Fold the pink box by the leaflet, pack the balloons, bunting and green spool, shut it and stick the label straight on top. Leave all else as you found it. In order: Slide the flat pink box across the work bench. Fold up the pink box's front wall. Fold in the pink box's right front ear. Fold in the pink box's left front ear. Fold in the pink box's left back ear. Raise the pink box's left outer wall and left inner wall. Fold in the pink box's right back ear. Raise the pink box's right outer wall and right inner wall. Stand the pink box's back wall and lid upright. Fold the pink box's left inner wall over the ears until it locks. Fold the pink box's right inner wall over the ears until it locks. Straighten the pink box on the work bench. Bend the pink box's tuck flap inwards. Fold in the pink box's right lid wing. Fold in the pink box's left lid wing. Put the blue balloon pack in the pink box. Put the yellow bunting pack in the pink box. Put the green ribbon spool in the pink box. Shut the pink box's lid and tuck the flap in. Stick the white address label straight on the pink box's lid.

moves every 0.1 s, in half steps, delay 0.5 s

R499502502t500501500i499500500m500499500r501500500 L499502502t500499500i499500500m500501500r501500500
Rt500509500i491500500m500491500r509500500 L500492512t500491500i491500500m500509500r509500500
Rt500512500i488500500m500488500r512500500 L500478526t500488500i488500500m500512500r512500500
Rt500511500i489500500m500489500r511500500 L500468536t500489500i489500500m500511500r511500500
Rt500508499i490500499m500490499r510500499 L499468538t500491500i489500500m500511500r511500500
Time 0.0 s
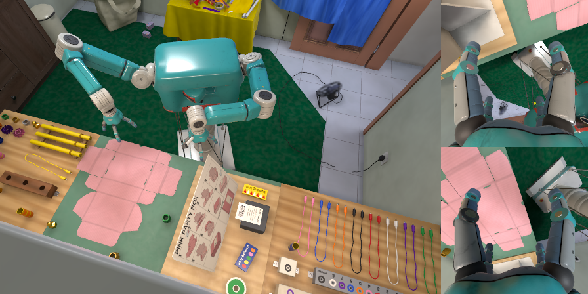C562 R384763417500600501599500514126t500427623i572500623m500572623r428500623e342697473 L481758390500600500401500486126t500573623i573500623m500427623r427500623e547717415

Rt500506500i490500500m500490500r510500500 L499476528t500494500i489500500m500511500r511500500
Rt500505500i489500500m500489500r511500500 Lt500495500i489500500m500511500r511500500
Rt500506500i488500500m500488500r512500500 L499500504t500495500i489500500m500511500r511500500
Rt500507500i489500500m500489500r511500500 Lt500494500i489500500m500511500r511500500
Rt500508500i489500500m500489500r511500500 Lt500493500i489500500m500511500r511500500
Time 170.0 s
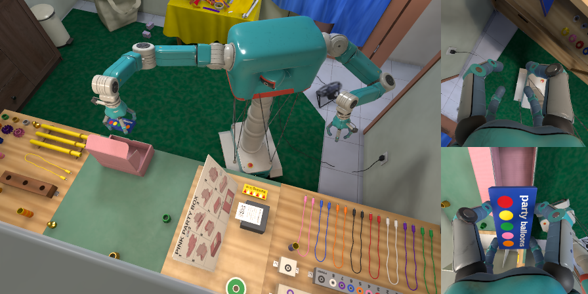C562 R401731399497599489587508548081t500450624i544500623m500545623r452500623e421705470 L651778414515595473457482412054t500534623i533500623m500467623r466500624e702744466

R495594540497486501500i491497499m495488499r516497499
R482598520497494498500i491497499m495488499r516497499
R477598506498498496500i491497499m495488499r515497499
R472598503499500494500i491497499m495488499r515497499
R468596501498502496500i491497499m495488499r515497499
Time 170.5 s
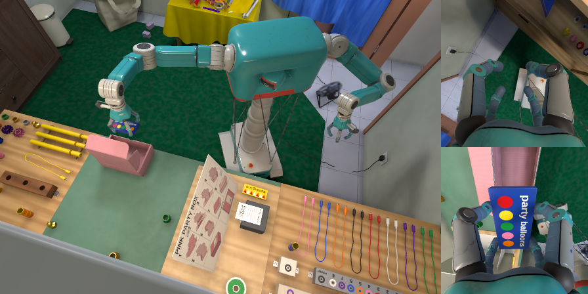C562 R405738400495599489582511556081t500450624i544500623m500545623r452500623e420708475 L652778413516595474457483411054t500534623i533500623m500467623r466500624e702745467

R459592493499506497500i491497499m495488499r515497499 L501502503
R452586485501510498500i491497499m495488498r516497498
R444578475503514499500i491497499m495488498r516497498 L503502502
R438568474502518501500i491497499m495488499r515497499
R454540482502514501500i491497499m495488499r515497499
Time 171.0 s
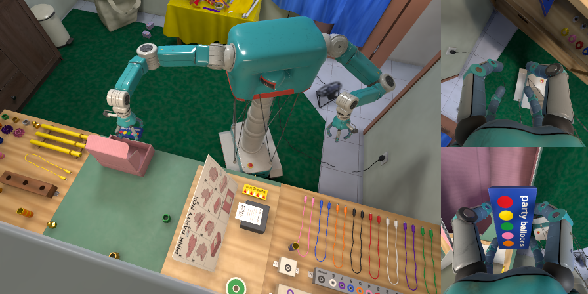C562 R400763407498599486579510561081t500450624i544500623m500545623r452500623e421719484 L651778413515595473457482412054t500534623i533500623m500467623r466500624e702745466

R483516493i491497499m495488499r515497499
R497502501i491497499m495488499r515497499
Ri491497499m495488499r515497499
R499504502i491497499m495488499r515497499
R500526500i491497499m495488498r516497498
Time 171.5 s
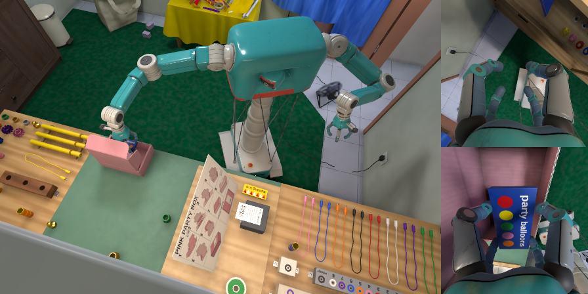C562 R386785402498599488585508552081t500450624i544500623m500545623r452500623e421726473 L651778414515595473457482412054t500534623i533500623m500467623r466500624e702745466

R502552501499502502500i491497499m495488498r516497498
R503564499i491497499m495488499r515497499
R500566500500500500500i491497499m495488499r515497499
R500562500i491497499m495488499r515497499
R501558498i491497499m495488499r515497499
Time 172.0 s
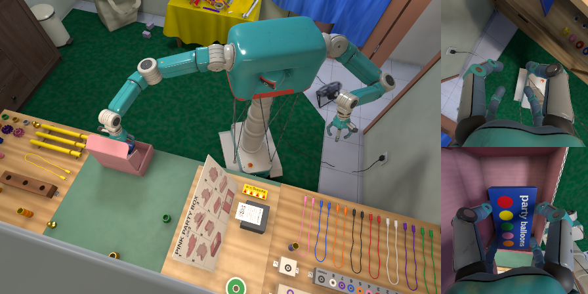C562 R384787401497599488586508550081t500450624i544500623m500545623r452500623e422727470 L651778414515595473457482412054t500534623i533500623m500467623r466500624e702745466

R500546500i491497499m495488499r515497499
R500536500t499506500i492498499m497490499r513498499
R500522500t500503500i497499500m498496500r505499500
Rt500499500i501500500m500501500r499500500
Rt500498500i502500500m500502500r498500500
